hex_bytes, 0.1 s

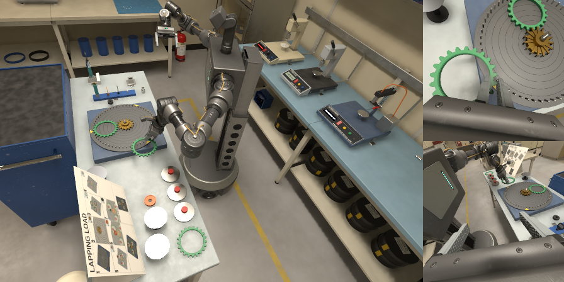R -177 763 1434, 17 48 -86, -97 -4 -22, 110. L -216 992 854, -50 87 0, 2 1 100, 16. Base. Camera 1093, 11 75 65, 99 -14 0

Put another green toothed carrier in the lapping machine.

80080080080080080000087A8FD84E7C3809889FFF800800800
